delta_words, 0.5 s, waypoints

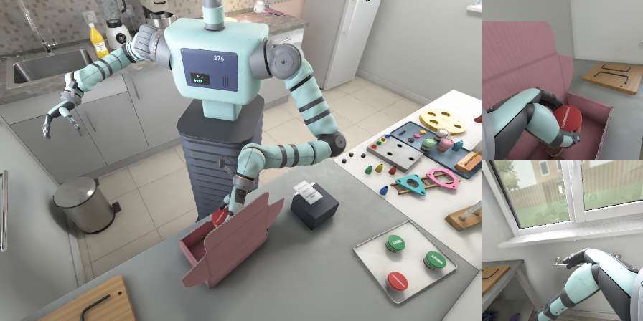R -636 537 681, 36 57 -74, -92 6 -40, 81, tips 13 -10 103, 18 89 104, 3 90 105. L -63 637 387, -56 82 -9, -17 -1 99, 40, tips 13 -13 105, 18 -66 105, 4 -66 105. Base. Camera 775, 0 71 70, 100 0 0

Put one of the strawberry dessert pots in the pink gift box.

R right 0 tipaway 0 L left 12 down 92 near 18 ccw 4 close 15t501486498i500509499m500506499
